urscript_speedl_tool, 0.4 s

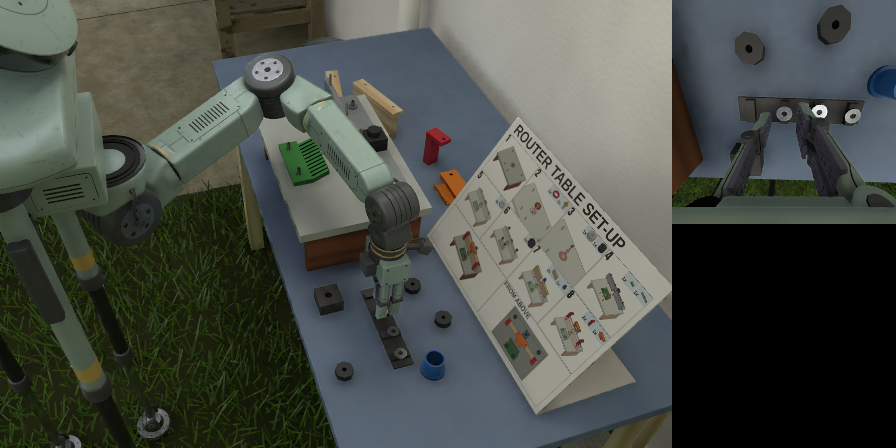R 95 978 767, 0 100 0, 32 0 -95, 32. Base. Camera 1030, 0 71 70, 100 -1 0

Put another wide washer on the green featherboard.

speedl(in_tool([0.000, 0.000, 0.042, -0.01, 0.02, -0.02]), a=5)
rq_move(186)
set_base([0.000, 0.000, 0.000])
